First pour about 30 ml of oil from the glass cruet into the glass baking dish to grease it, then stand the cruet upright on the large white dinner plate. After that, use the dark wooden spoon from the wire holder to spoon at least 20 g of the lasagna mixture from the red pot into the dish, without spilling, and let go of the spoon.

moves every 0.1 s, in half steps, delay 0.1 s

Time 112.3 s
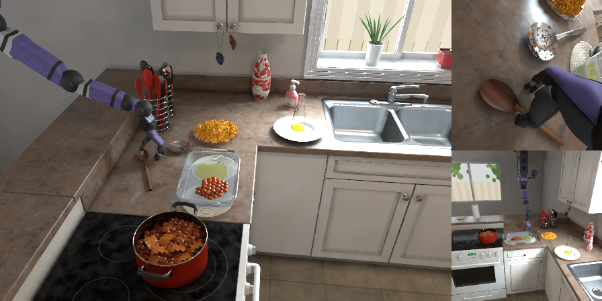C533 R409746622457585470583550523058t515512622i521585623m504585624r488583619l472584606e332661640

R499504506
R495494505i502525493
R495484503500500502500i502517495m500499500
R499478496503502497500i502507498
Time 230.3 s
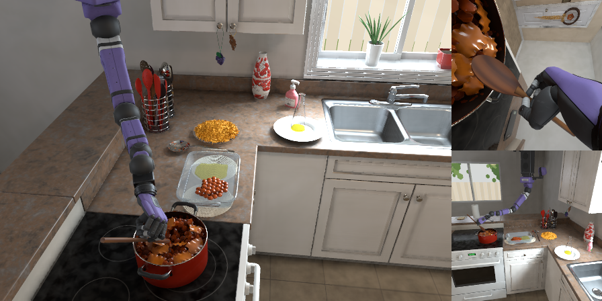C533 R438703445461564433585497448000t519538604i519556604m506532595r490533598l484532582e405667570

hold
hold
hold
hold
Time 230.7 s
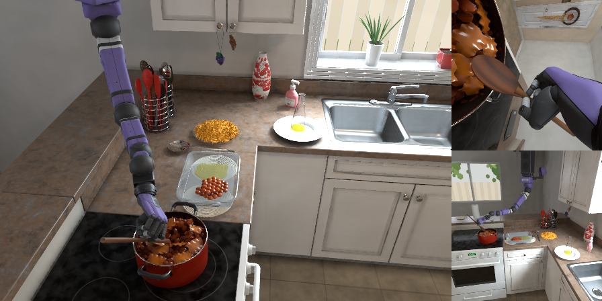C533 R438703445461564433585497448000t519538604i519556604m506532595r490533598l484532582e405667570

R503500513500506502500
R506500524499510504500
R513506532501510502500
R510510527501508502500
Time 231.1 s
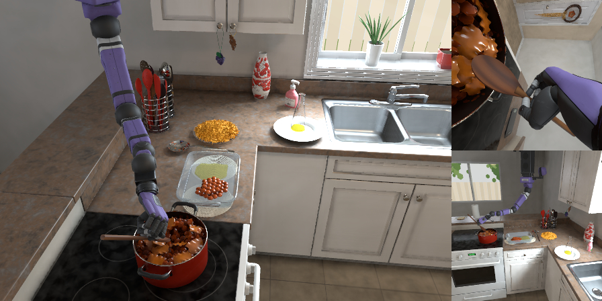C533 R439703447459563434583498445000t519538604i519556604m506532595r490533598l484532582e407668572

R511518523
R509524521502502500500
R508524518502502499500
R510522517503500497500
